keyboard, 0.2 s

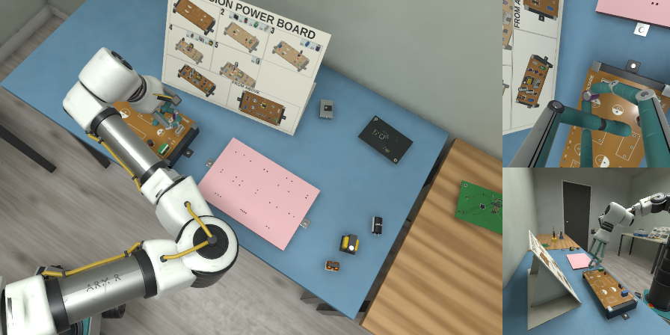R -169 879 473, 26 93 24, -68 36 -64, 42, tips 0 54 154, 13 7 201, -12 7 201. Base. Camera 983, 3 94 34, 100 -3 0

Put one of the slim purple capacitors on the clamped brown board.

> a15 f11 w8 i8 q16 l5 x14
